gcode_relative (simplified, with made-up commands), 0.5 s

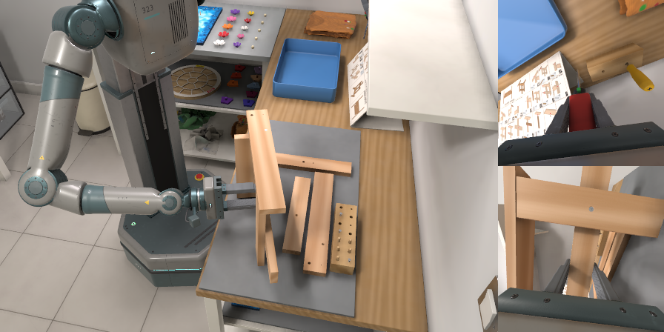R 620 -102 931, 66 75 0, 0 0 -100, 50. L 343 863 1017, 51 7 -86, -20 98 -4, 42. Base. Camera 1126 -690 1818, -49 51 -71, 73 69 -1

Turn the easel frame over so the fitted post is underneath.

T1 G91 G1 X0.0 Y0.0 Z0.0 A0.0 B0.0 C0.0 S39.5
T2 G91 G1 X18.5 Y73.0 Z-15.6 A1.4 B-2.0 C9.5 S31.3
